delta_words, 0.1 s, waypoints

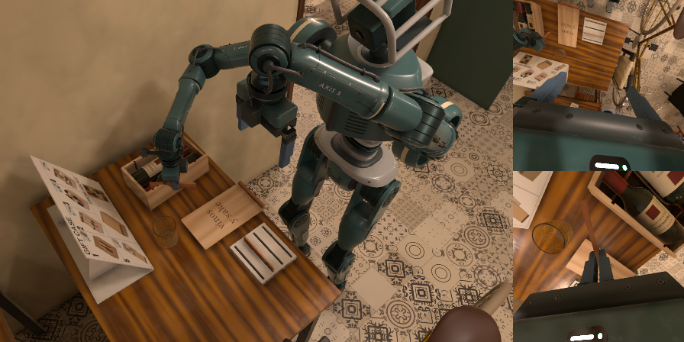R -221 1109 799, 0 100 -1, -1 1 100, 5. L 34 604 540, 0 100 0, 64 0 -77, 110. Base. Camera 2025, 3 79 61, 100 -4 0

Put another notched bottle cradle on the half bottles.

R left 78 down 10 away 63 cw 35 close 5 L right 0 B500500500
